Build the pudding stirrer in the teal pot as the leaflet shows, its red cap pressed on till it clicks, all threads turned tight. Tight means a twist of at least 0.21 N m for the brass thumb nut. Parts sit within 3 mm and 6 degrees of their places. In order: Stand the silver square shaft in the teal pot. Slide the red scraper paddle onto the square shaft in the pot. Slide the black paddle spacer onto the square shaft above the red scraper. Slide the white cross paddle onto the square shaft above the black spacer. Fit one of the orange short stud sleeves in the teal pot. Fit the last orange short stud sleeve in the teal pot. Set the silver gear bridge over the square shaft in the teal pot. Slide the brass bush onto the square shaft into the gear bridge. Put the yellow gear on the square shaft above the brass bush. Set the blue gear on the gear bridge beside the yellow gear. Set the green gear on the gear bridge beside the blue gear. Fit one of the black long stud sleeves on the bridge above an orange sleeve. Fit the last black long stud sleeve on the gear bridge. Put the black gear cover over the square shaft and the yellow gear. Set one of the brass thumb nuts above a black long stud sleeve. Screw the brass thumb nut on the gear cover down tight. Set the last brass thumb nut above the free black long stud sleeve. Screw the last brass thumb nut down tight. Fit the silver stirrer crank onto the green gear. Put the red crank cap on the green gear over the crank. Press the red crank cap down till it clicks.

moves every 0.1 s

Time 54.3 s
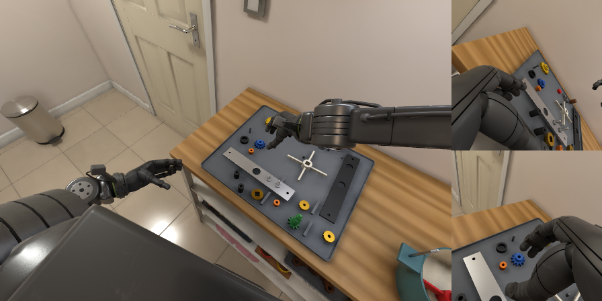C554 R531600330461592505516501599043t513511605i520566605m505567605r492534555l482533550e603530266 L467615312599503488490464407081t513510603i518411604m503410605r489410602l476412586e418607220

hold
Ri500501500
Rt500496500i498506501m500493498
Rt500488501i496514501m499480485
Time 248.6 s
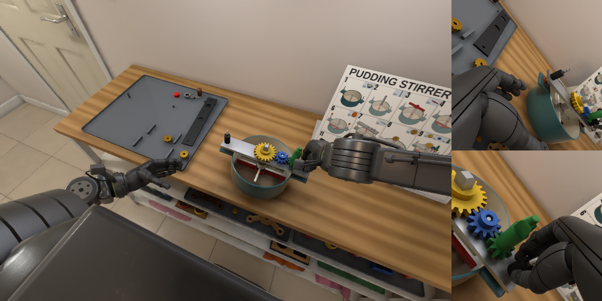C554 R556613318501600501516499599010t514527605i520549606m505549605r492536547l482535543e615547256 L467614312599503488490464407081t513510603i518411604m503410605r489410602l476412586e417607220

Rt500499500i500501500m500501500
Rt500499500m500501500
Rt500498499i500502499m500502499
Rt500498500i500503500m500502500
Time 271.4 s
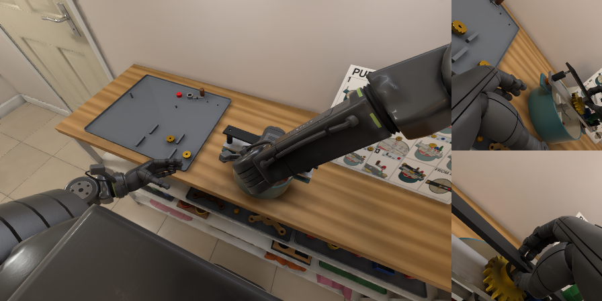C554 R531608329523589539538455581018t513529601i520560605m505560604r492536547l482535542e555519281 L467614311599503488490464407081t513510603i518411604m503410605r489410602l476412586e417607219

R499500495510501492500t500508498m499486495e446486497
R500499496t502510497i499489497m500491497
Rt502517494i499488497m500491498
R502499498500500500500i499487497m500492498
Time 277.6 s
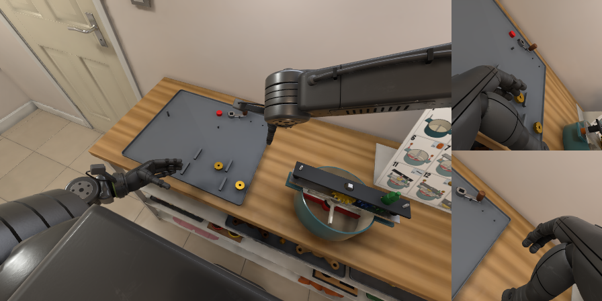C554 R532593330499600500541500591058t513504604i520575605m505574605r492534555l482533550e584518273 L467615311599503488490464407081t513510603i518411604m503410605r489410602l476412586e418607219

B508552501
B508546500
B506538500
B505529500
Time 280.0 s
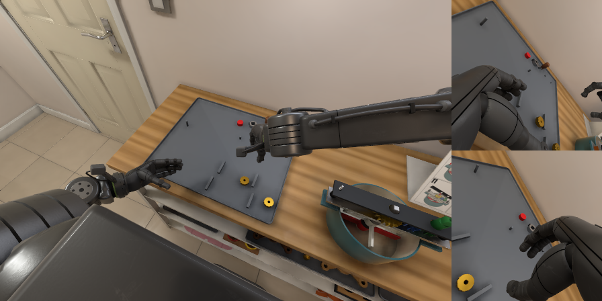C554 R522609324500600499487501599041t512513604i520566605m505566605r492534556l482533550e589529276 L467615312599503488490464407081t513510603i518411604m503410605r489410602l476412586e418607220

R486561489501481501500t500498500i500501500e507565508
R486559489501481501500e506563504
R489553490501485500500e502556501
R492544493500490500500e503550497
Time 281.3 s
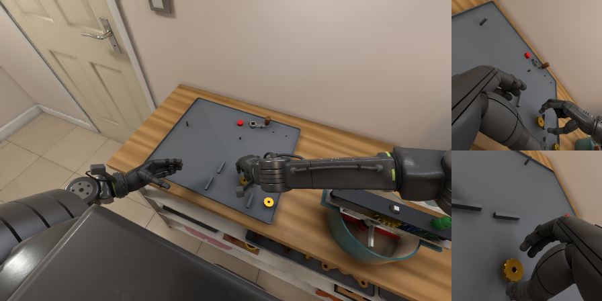C554 R516637320500600500464500593042t512512604i520566605m505567605r492534556l482533550e590561277 L467615312599503488490464407081t513510603i518411604m503410605r489410602l476412586e418607220

R501514499
R501512499
R500508499
R500505499
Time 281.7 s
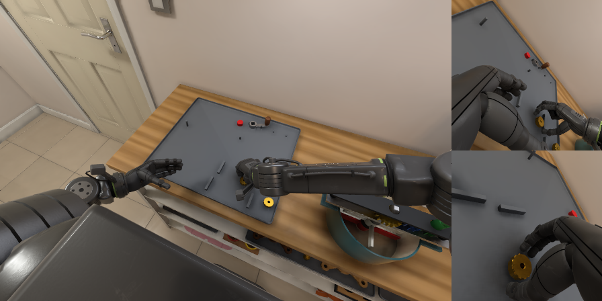C554 R517641321500600501464499593042t512512604i520566605m505567605r492534556l482533550e590564277 L467615312599503488490464407081t513510603i518411604m503410605r489410602l476412586e418607220

hold
hold
hold
Rt500505500i500495500m500495500
hold
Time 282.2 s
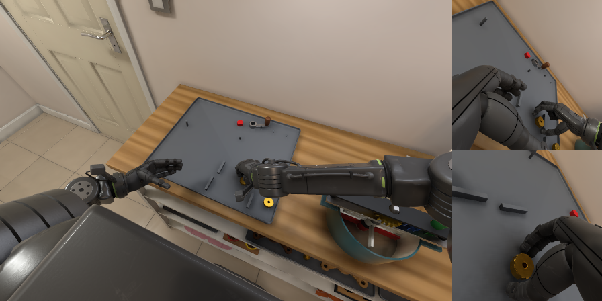C554 R516642321500600501464499593040t512513604i520565605m505566605r492534556l482533550e590565277 L467615312599503488490464407081t513510603i518411604m503410605r489410602l476412586e418607220

Rt500505500i500495500m500495500
Rt500504500i500495500m500495500
Rt500504500i500495500m500495500
Rt500504500i500495500m500495500
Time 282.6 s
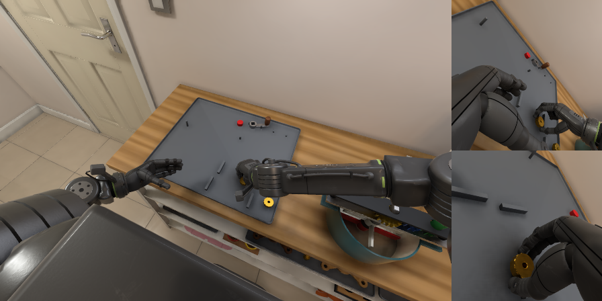C554 R516642321500600501464499593027t512519604i520558605m505559605r492534556l482533550e590565277 L467615312599503488490464407081t513510603i518411604m503410605r489410602l476412586e418607220

Rt500504500i500495500m500495500
Rt500504500i500495500m500495500
Rt500501500i500499500m500499500
Rt501509498i499496499m500497498r500500499l500500499
Rt502518494i499493497m499493496r500500497l500500498
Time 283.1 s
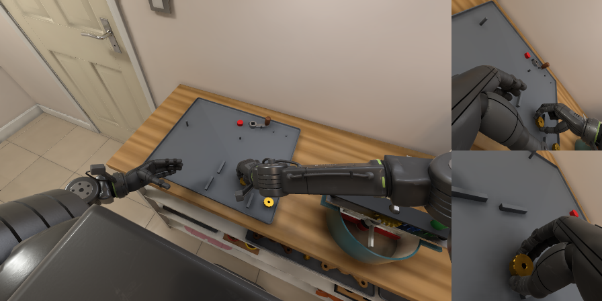C554 R516642321500600501464499593022t512520605i520555606m505555605r492534556l482533550e590565277 L467615312599503488490464407081t513510603i518411604m503410605r489410602l476412586e418607220

Rt502523492i498489496m499490495l501500498
Rm500491496r500500497l501500498
Rt502521493i498487496m500490496l501500498
R501493499r500500498l500500498
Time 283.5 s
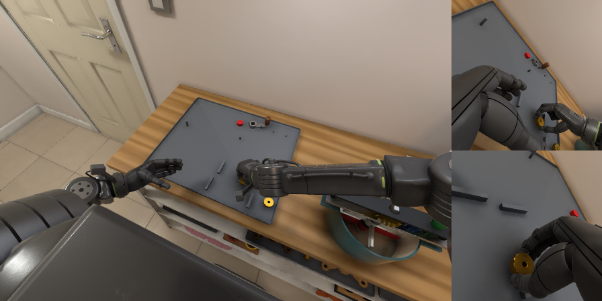C554 R516642321500600501464499593019t513523604i520555605m505554604r492534552l483533547e590565277 L467615312599503488490464407081t513510603i518411604m503410605r489410602l476412586e418607220

R501482499r500500498l500500498
R499467501501498500500e503474503
R497454505500494500500i498488496m500491497r500500498l500500498e503460504
R494444510500488500500e501451505
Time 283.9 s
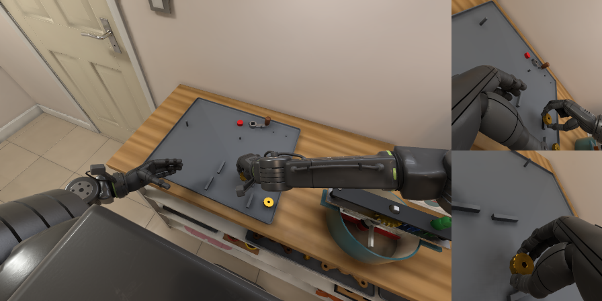C554 R516633321500600501461499592019t512523604i520555605m505554605r492534550l482533545e591558277 L467615312599503488490464407081t513510603i518411604m503410605r489410602l476412586e417607220

R492439514500483500500e499445502
R490438516500479500500r499501498l500501499e493441501
R490439516500478500500e492443498
R491442516500477500500
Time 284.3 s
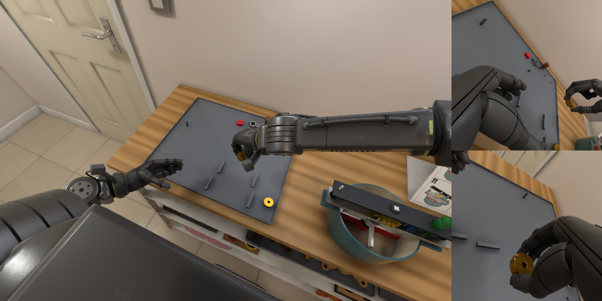C554 R513612327500600501442500581019t512523604i520555605m505554605r492534548l482534544e589538278 L467615312599503488490464407081t513510603i518411604m503410605r489410602l476412586e418607220

R492446515500478500500
R492454514500477501500
R492463513500477501500
R492474513499477501500
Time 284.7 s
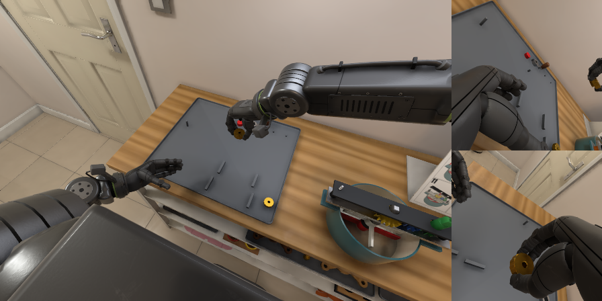C554 R510595333500600501420500560019t512523604i520555605m505554605r491535548l482534544e587533278 L467615312599503488490464407081t513510603i518411604m503410605r489410602l476412586e418607220

R492484513499477500500
R492493512500477500500
R492497512500476500500
R493499512500476500500
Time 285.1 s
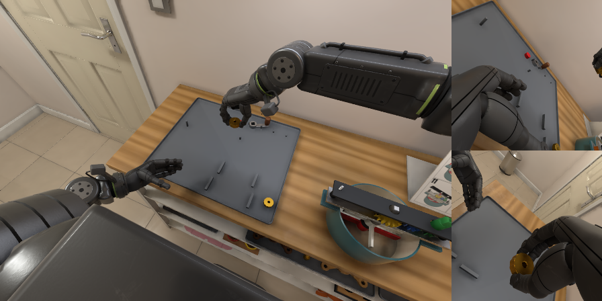C554 R507592337500600500408500539019t512523604i520555605m505554605r491535548l482534544e584540281 L467615312599503488490464407081t513510603i518411604m503410605r489410602l476412586e418607219

R493499512500477500500
R495500509501481501500
R497500505
R499500501501495500500
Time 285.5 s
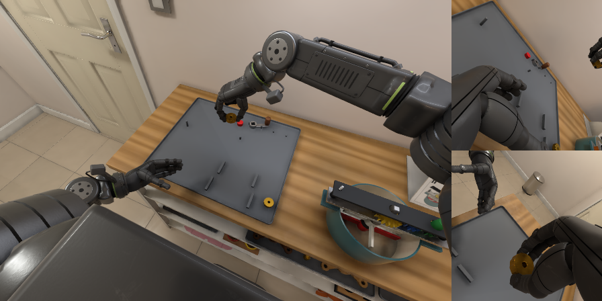C554 R505592341499600500401499517019t512523604i520555605m505554605r491535548l482534544e577546284 L467615311599503488490464407081t513510603i518411604m503410605r489410602l476412586e418607219

hold
hold
hold
B500497500
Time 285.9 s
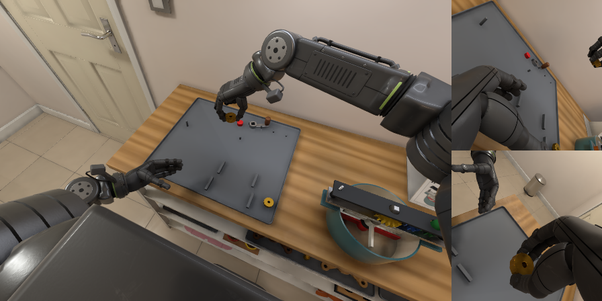C554 R505592341500600500401500516019t512523604i520555605m505554605r491535548l482534544e577546284 L467615311599503488490464407081t513510603i518411604m503410605r489410602l476412586e418607219

B498490500
B496478500
B494466499
B493456499
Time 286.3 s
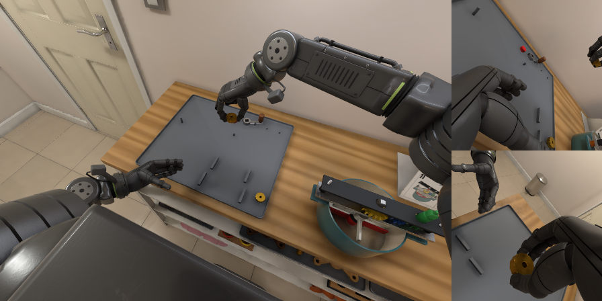C554 R506592341500600500401500516019t512523604i520555605m505554605r491535548l482534544e577546284 L468615311599503488490464407081t513510603i518411604m503410605r489410602l476412586e417607220

B492448498
B491441498
B489436498
B489433499
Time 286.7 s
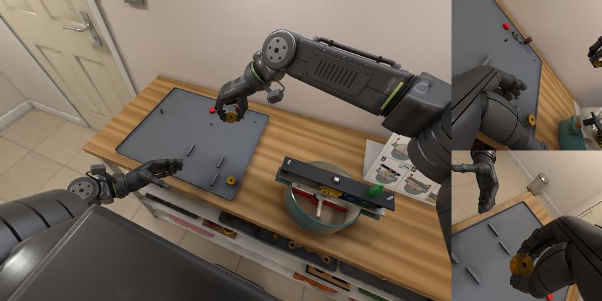C554 R505592341500600500401500516019t512523604i520555605m505554605r491535548l482534544e577546284 L467615311599503488490464407081t513510603i518411604m503410605r489410602l476412586e418607219

B489433499
B490436498
B490440498
B491446499
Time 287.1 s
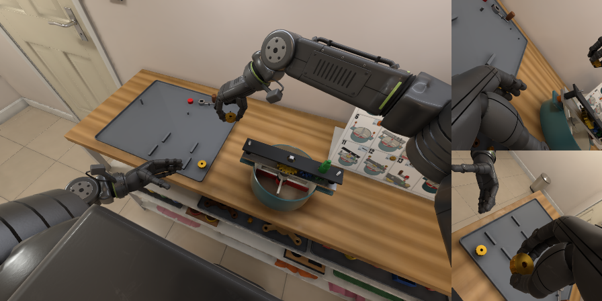C554 R504592341500600500401500516019t512523604i520555605m505554605r491535548l482534544e573547286 L466615312599503488490464407081t513510603i518411604m503410605r489410602l476412586e414607222

B492454499
B494464499
B496474499
B498486500
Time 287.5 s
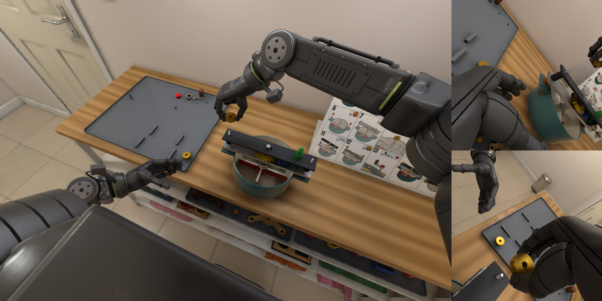C554 R504592342499600500401499516019t512523604i520555605m505554605r491535548l482534544e575547285 L466614312599504488490464407081t513510603i518411604m503410605r489410602l476412586e416607220

hold
hold
Rt501521493r500501499l500501499
hold
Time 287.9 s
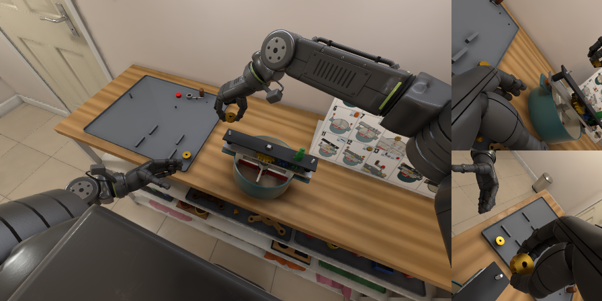C554 R505592341500600500401500516019t512523604i520555605m505554605r491535547l482535543e577546284 L467615311599503488490464407081t513510603i518411604m503410605r489410602l476412586e418607219

hold
hold
hold
hold
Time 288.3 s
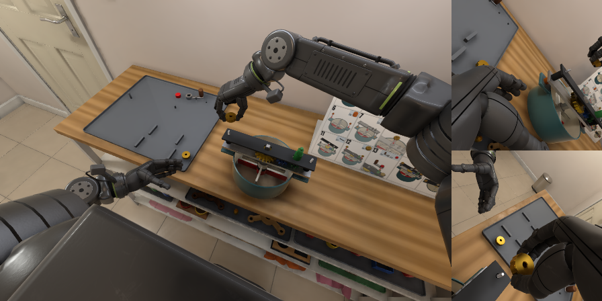C554 R505592341500600500401500516019t511523604i520555605m505554605r491535547l482535543e576546284 L467615311599503488490464407081t513510603i518411604m503410605r489410602l476412586e417607220

R498509500501500499500
R498519500503500498500
R498527500503500497500
R499528500
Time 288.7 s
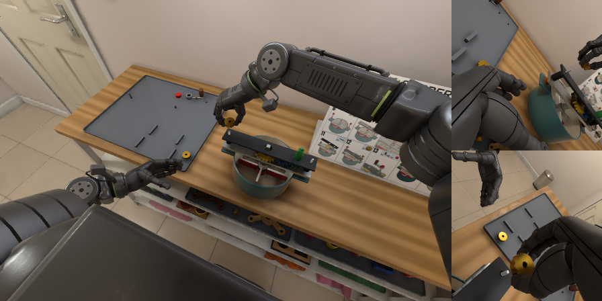C554 R504599342502600502401502516019t511523604i520555605m505554605r491535547l482535543e576549284 L467615311599503488490464407081t513510603i518411604m503410605r489410602l476412586e418607219

R499520499
R500510499
R500502499501500500500
R501499498
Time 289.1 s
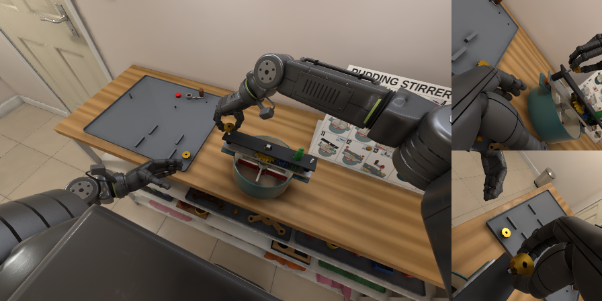C554 R504603342503600503401502516019t511523604i520555605m505554605r491535547l482535543e575552284 L467615311599503488490464407081t513510603i518411604m503410605r489410602l476412586e418607219

hold
hold
R501500499t503521493r500501500
R502501499
R502502499
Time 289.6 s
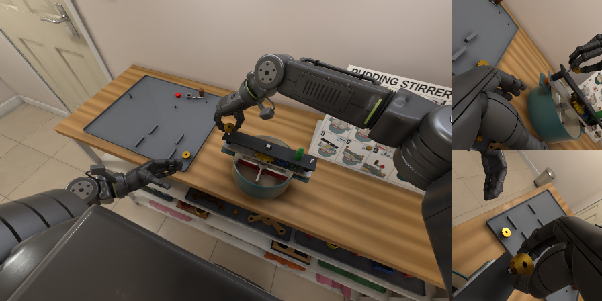C554 R504603342503600503401502516019t512523604i520555605m505554605r492536547l482535543e575552284 L467615311599503488490464407081t513510603i518411604m503410605r489410602l476412586e418607219

R501503498
R501503498
R500504498
R501504499
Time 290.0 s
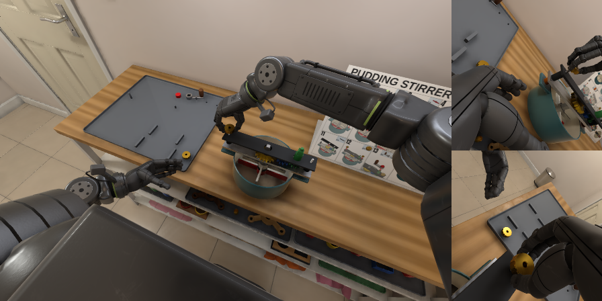C554 R504604342503600503401502516019t512523604i520555605m505554605r492536547l482535543e576552284 L467615311599503488490464407081t513510603i518411604m503410605r489410602l476412586e418607219

R501505499
hold
hold
hold
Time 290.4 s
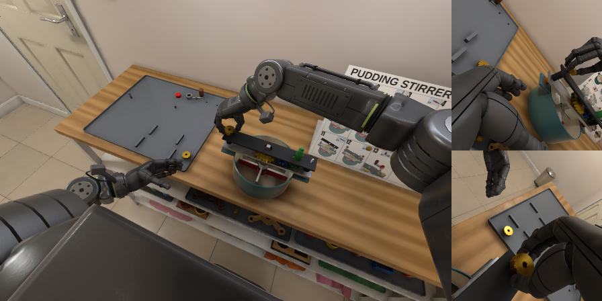C554 R504605342503600503401502516019t512523604i520555605m505554605r492536547l482535543e576553284 L467615311599503488490464407081t513510603i518411604m503410605r489410602l476412586e418607219

hold
hold
R501501499t504526490i498485495m499487495
R501502499500504500500t505527489m499487494
R501502499500522499500i498484494e507483499
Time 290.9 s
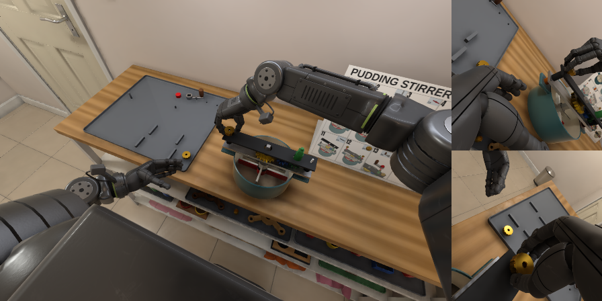C554 R504606342503600503402502519019t513523604i520555605m504553605r492536547l482535543e576554284 L467615311599503488490464407081t513510603i518411604m503410605r489410602l476412586e418607219

R501500499500542499500t504527489
R501500498500555500500
R501500497500558501500e495457498
R501500497500559501500e490479501
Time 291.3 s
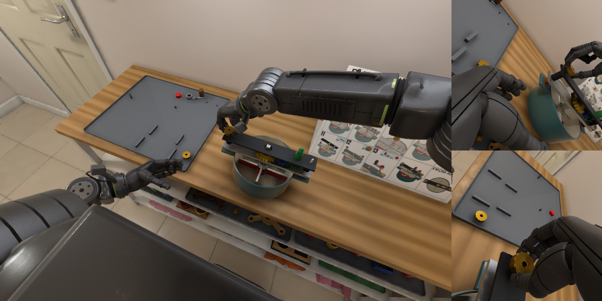C554 R504606342505600500431503572018t513523604i521555605m504553604r492536547l482535543e577540284 L467615312599503488490464407081t513510603i518411604m503410605r489410602l476412586e418607220

R500500498501562501500e488510505
R500500498502565500500e484535508
R500499498502566500500t503524491i497485495m500489496e475543510
R501499499502550501500t501512497i499493498m500495498
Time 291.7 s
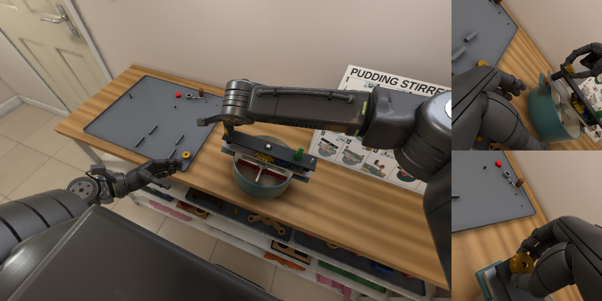C554 R504606342503600498499503600019t512523604i520555605m504553605r492536547l482535543e572546285 L467614311599503488490464407081t513510603i518411604m503410605r489410602l476412586e417606220

R501498499503528503500t500500499i500501500m500501500
R501498499503509503500t500499500
R501499498502498502500t501499500i500502500m500502500
R501499498500480501500t501500500i500503500m500502500e515506496
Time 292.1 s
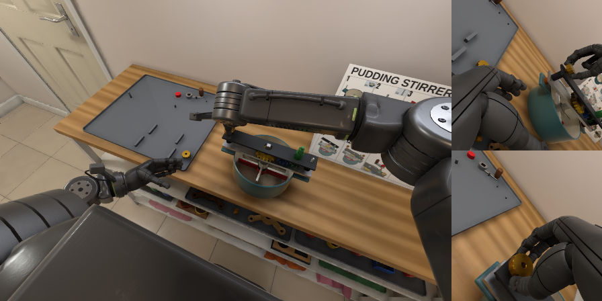C554 R504605342500600500511500599024t512520604i521557605m504555605r492536547l482535543e570550286 L467614312599503488490464407081t513510603i518411604m503410605r489410602l476412586e417607220

R500500498499458500500t501498500i500504500m500504500e528513491
R500500499499441500500t500495500i500506500m500507500r500499504l500499503
R501499499500432500500m501506500r500499503
R501499499501430501500t500497500i499503500r500498505l500499505
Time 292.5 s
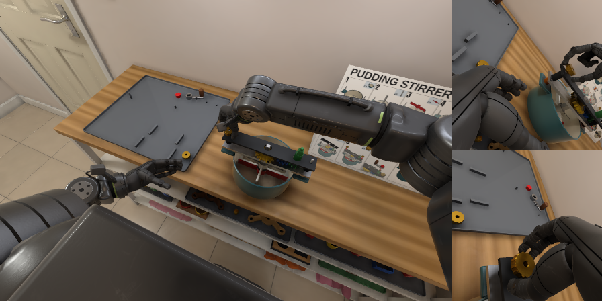C554 R504606342502600498446503584034t512516604i521563605m505562605r492535550l482534545e579554283 L467615312599503488490464407081t513510603i518411604m503410605r489410602l476412586e417607220

R501498500501430502500t500502500i499499500m501500500r500499506l501499505
R500498500500430502500t500506500i499493500m500493500r500499505
R499498499500430502500t500509500i500491500m500492500e468516509
R499498498500445502500t501509498i500497499m500497499r499500500
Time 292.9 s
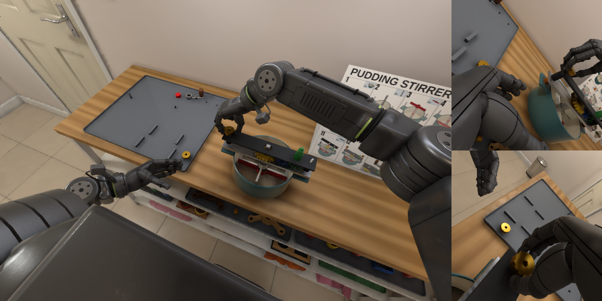C554 R504606342502600499401502510023t512522604i520557605m505557605r491534555l482533550e573560284 L467615311599503488490464407081t513510603i518411604m503410605r489410602l476412586e418607219

R499498498501467502500t502516495i499494498m500495497r500500498l500500498e477499507
Rt503525490i498489496m500491495
R500498498501498500500r500500497
R500498498501518500500t502526490i499487496m500489497l501500498
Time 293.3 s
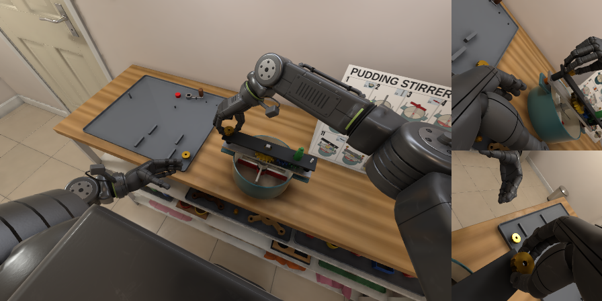C554 R504606342501600499400501504019t513524603i520557604m505556603r491534552l482533547e571560284 L467614311599503488490464407081t513510603i518411604m503410605r489410602l476412586e417607219

R500498498501542499500r500500498
R500498498501559499500t502525491r500500498l501501498
R500499498501565501500t502524491i498488497r500500498l500500498e523477494
R500499498501567502500t503526489i498487496r500500498l500500498
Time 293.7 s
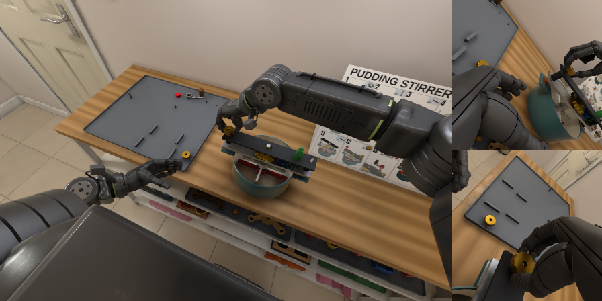C554 R504606342502600499421502562019t512524604i520556605m506556604r492534550l482533545e580554283 L467615312599503488490464407081t513510603i518411604m503410605r489410602l476412586e417607220

R500499499501569502500m499489495r500501498l500500498
R500499499501571501500r500501498
R500498500501573501500t505525489l500501499e466503511
R501498500502560501500t502513496i499494498m500494498
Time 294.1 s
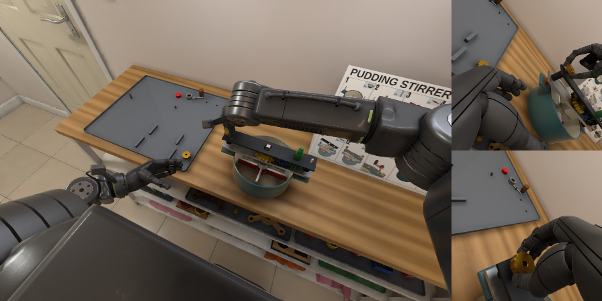C554 R504607342500600499493501600019t511524604i521556605m505555604r492534548l482534543e575551285 L467615312599503488490464407081t513510603i518411604m503410605r489410602l476412586e418607220

R501498500502536500500t500501500i500501500m500500501r500499501l500500501
R501499500501502500500t500499500m500501500
R501499499499468499500i500502500m500502500
R501500499499444499500t501500499i500503500m500503499
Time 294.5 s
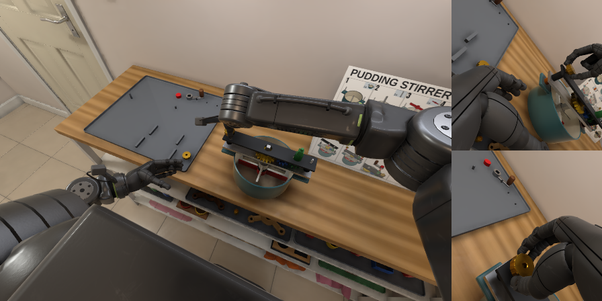C554 R504607342500600499491501600024t511521604i521557605m505557604r492533549l482534544e573553285 L467615312599503488490464407081t513510603i518411604m503410605r489410602l476412586e418607220

R501499498499432500500t500499499i500504500m500503500
R501499498500430501500t501494500i500506501m500506501r500500502l500500501
R501498500500431501500i500504501m500504501
R500498500500431501500t501503501i499495501m500496501r500500506l501499505
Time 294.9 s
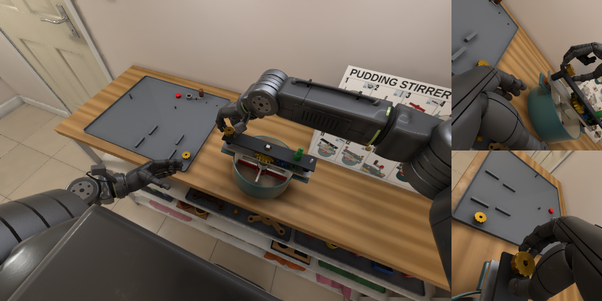C554 R504607342503600499421503561034t512516604i521563606m505562605r492533551l482534546e580555282 L467615312599503488490464407081t513510603i518411604m503410605r489410602l476412586e418607220

R499498500500430502500t501505501i499489500m500491500
R499499498500439503500i500493500m500495500e467513509
R499499498500459503500t500505500i500499499m500499500
Rt500505499i499496499m500498499
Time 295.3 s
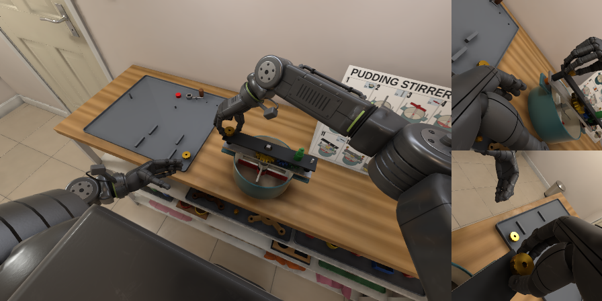C554 R504606342501600499400501501023t513521605i520557606m505557605r492533556l482533550e572560285 L467615311599503488490464407081t513510603i518411604m503410605r489410602l476412586e418607219

Rt501516495i499490497m500492497r500501498l500500499
R501499498501511500500t502522493i498487497m499489496r500500497l500500498
R501499499501535499500
R502499499501555499500t502521493r500500498l501500498
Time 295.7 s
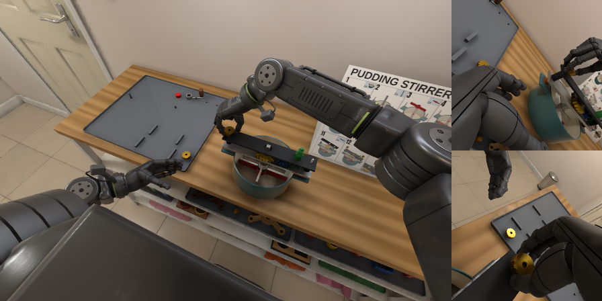C554 R504606342502600499402502522019t512523604i520555606m505554605r492533553l482533548e574560284 L467615311599503488490464407081t513510603i518411604m503410605r489410602l476412586e418607219

R502499498501565500500t503522492i498487496r500500498l501500498
R501499498501566501500t503525490i498484494m500489495r500500498e515477496 Le499500501
R501499498501568502500t503527489i498483494m500487495r500500498l500500498
R501499499501570501500t504527488m500487494r500500498l500500498
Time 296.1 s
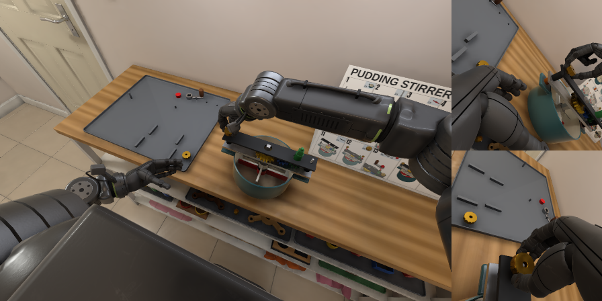C554 R504606342500600498456502590018t511524604i521555606m505554605r492533550l483533545e579551283 L467615311599503488490464407081t513510603i518411604m503410605r489410602l476412586e417607219

R501498499502572501500t505527489r500500498e473505509
R501498499502566500500t505525490m500487495r500501498l500501499
R501498499502545500500
Rt504524491i497486495m500490496l500501499
